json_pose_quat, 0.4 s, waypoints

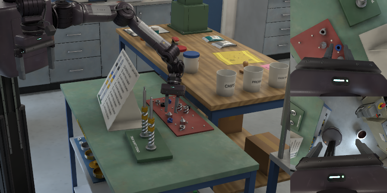R 396 -199 468, 0 0 -100, 0 -100 0, 110. L 462 511 71, 18 -47 -87, -93 -36 0, 34. Base. Camera 1398 -1026 924, -53 75 -40, 82 58 0
{"right": {"position": [0.396, -0.199, 0.468], "rotation": [0.001, 1.000, 0.000, -0.001], "gripper": 0.110}, "left": {"position": [0.462, 0.511, 0.071], "rotation": [0.147, 0.797, -0.546, 0.212], "gripper": 0.034}, "base": [0.000, 0.000, 0.000]}

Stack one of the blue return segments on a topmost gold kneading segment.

{"right": {"rotation": [0.000, 1.000, 0.000, 0.000]}, "left": {"position": [0.462, 0.509, 0.027], "rotation": [0.146, 0.797, -0.546, 0.213]}}
